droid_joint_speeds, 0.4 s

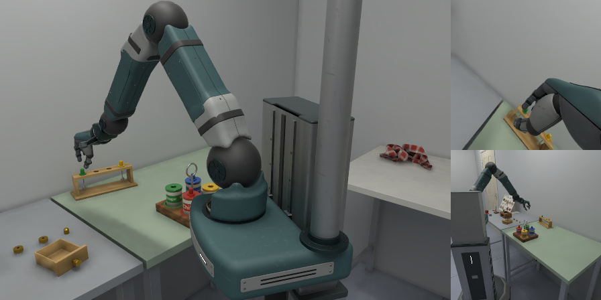R joints 58 29 114 -20 1, 398 -518 196, 18 -28 -94, 48 -81 34, 13, tips 15 27 124, 15 67 126, 6 43 74. Torso joints 701. Base. Camera 297 723 614, -27 -91 -31, -96 29 0

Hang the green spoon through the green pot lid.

[0.14, 0.52, -0.82, 0.44, 0.45, 0.87, 0.000, 0.000, 0.000, 0.000, 0.000, 0.000, 0.000, 0.000, 0.000, 0.000, 0.000, 0.000, 0.000]
